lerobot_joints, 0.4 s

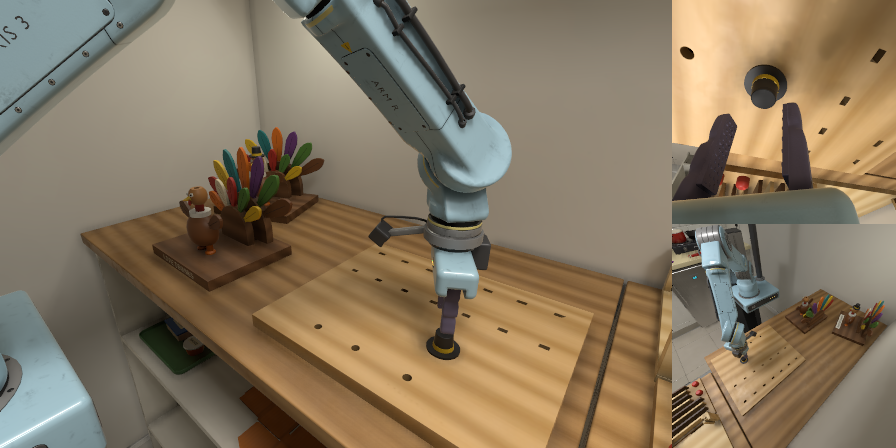R joints 38 48 8 88 -23 52 20, 543 -316 83, -1 0 -100, 86 51 -1, 41. Torso joints 575. Base. Camera 145 -482 363, 69 62 -38, 66 -75 -1
{"j1.pos": 38.3, "j2.pos": 47.9, "j3.pos": 8.3, "j4.pos": 88.4, "j5.pos": -22.9, "j6.pos": 51.9, "j7.pos": 19.6, "grip.pos": 57, "t1.pos": 574.9, "forward.pos": 0.0, "left.pos": 0.0, "turn_left.pos": 0.0}

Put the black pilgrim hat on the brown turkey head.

{"j1.pos": 38.2, "j2.pos": 49.3, "j3.pos": 7.8, "j4.pos": 88.5, "j5.pos": -21.8, "j6.pos": 49.8, "j7.pos": 19.9, "grip.pos": 57, "t1.pos": 576.2, "forward.pos": 0.0, "left.pos": -0.1, "turn_left.pos": 0.0}
